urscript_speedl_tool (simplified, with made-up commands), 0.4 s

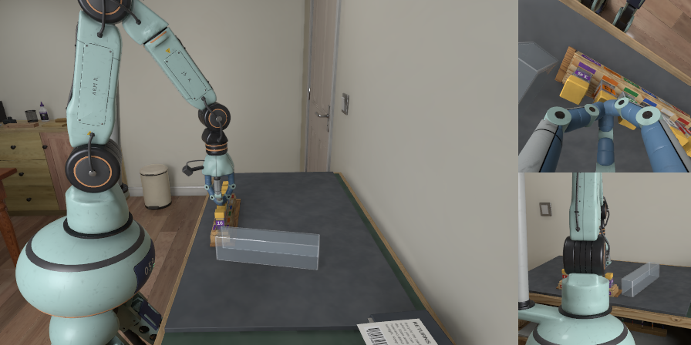R -119 416 859, 1 100 1, -1 -1 100, 0, tips 0 -5 144, 7 2 144, -3 4 144. Base. Camera 529, -1 36 93, 100 2 0

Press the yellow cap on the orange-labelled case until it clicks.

speedl(in_tool([0.000, 0.000, -0.034, 0.00, 0.00, 0.00]), a=5)
rq_move(255)
set_thumb([0.000, -0.058, 0.043])
set_index([0.069, 0.042, 0.065])
set_middle([-0.073, 0.040, 0.068])
set_base([0.000, 0.000, 0.000])
